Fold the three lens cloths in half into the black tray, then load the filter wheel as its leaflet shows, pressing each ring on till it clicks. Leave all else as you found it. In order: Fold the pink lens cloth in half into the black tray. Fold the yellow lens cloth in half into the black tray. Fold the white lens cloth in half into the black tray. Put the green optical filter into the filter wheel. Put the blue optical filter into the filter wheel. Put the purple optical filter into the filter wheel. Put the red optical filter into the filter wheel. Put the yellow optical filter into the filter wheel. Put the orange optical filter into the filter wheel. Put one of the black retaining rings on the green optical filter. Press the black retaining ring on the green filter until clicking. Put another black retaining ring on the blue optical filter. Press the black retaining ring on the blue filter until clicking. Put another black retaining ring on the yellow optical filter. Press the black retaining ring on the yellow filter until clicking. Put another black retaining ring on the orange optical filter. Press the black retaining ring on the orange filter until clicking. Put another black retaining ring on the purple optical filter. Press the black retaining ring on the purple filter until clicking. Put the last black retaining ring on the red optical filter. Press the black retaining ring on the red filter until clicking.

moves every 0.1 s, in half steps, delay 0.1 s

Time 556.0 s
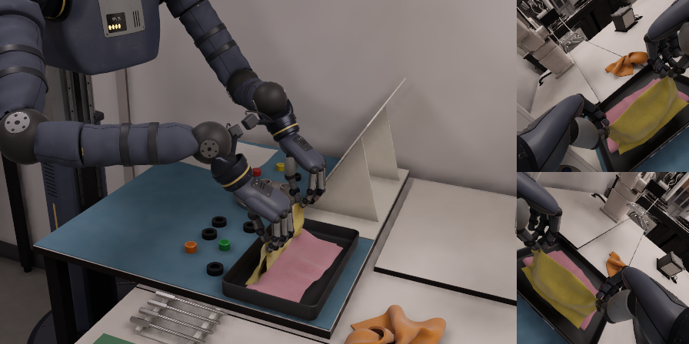C524 R510644483500599511598502480000t515541622i521554624m504556624r487552621l473554609e406594480 L526644523494600493416499554000t515457622i521443625m504444624r487448622l472446609e495611619

hold
L501500498502500501500
R503502500 L503500500
L504500498
R503502500 L503502500
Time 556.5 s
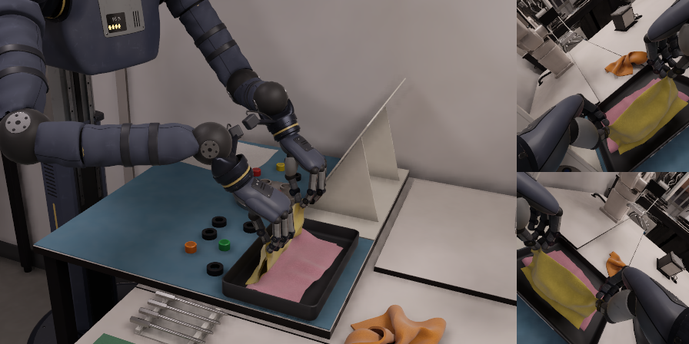C524 R510644483500599511598502480000t515541622i521554624m504556624r487552621l473554609e406594480 L527644523493600494416498554000t515457622i521443625m504444624r487448622l472446609e495611618

R504502498 L503502500
L503504500
R504502498 L504504498
R504504498502500501500 L504502498
R504504498 L505502497
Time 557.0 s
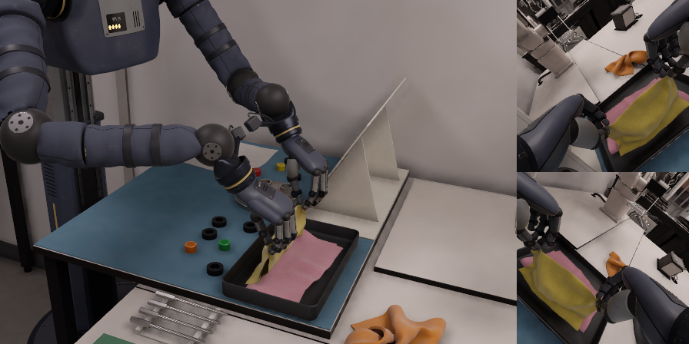C524 R511645483500599511598502480000t515541622i521554624m504556624r487552621l473554609e407594481 L528645523493600494416498554000t515457622i521443625m504444624r487448622l472446609e495611618

R504504498 L507504498
R506504500 L507504498
R507504498 L506504500
R507504498 L505506497500500503500
R505506497499500502500 L505506497
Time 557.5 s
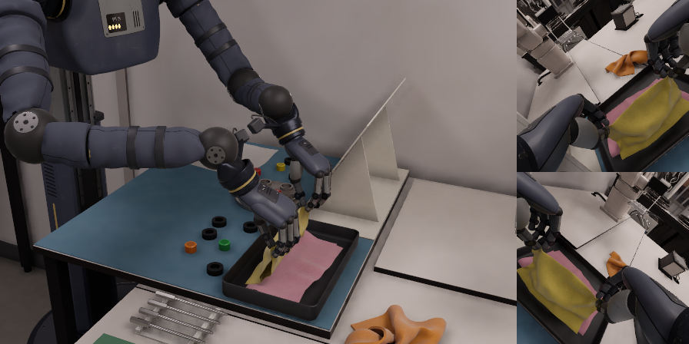C524 R513646482500599512598503480000t515541622i521554624m504556624r487552621l473554609e409594481 L530646522493600494416497554000t515457622i521443625m504444624r487448622l472446609e495610617

R507506495 L507506498
R508506497 L507506498
R508506497502500501500 L508506497
R507508498 L508508497
R508508497 L508510497
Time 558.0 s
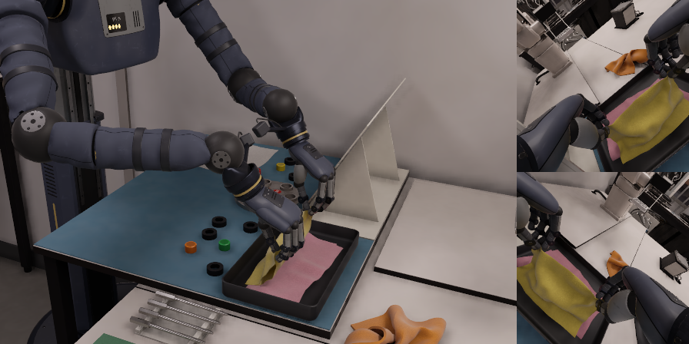C524 R515648481498599512598504480000t515541622i521554624m504556624r487552621l473554609e412594483 L532648521492599494416497554000t515457622i521443625m504444624r487448622l472446609e496610616

R508510497 L507508495502500501500
R508510497 L507508495
R507510498 L508508497
R507510498 L507510498
R505510497 L507510498
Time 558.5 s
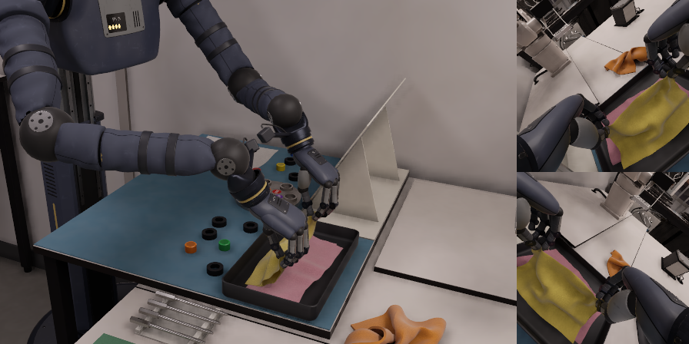C524 R517651481498599512598504480000t515541622i521554624m504556624r487552621l473554609e414595484 L534651520491599495416496554000t515457622i521443625m504444624r487448622l472446609e496609614

R507510498500500503500 L507510498
R508510497 L508510497
R508508497 L507510498500500503500
R507508495 L507510498
R505508497 L505510497
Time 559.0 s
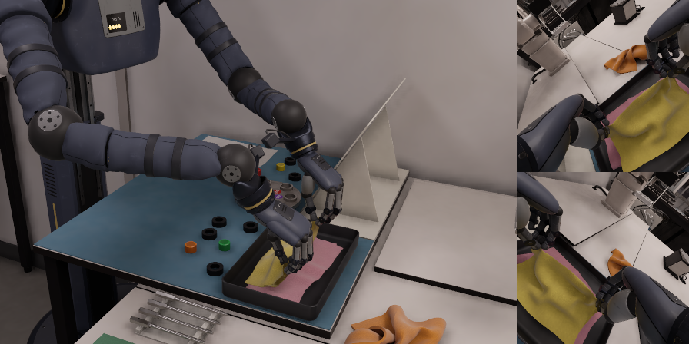C524 R519654480497599512598506480000t515541622i521554624m504556624r487552621l473554609e418594486 L536654520490599495416494554000t515457622i521443625m504444624r487448622l472446609e496609613

R507508498 L505508497
R507508498 L507508498
R505508497502500501500 L507506498
R504508498 L504506498
R504506498 L504506498502500501500
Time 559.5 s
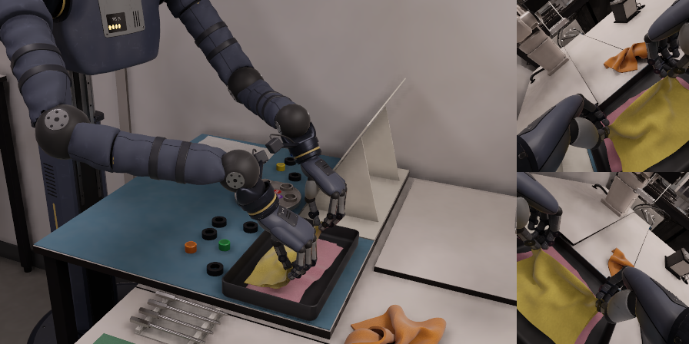C524 R520656479496599513598506480000t515541622i521554624m504556624r487552621l473554609e420594487 L537656519490599495416494554000t515457622i521443625m504444624r487448622l472446609e496608612

R503506500 L504506498
R504504498 L504504498
R504504498 L503506500
R504504498 L501504498
R501504498 L501504498
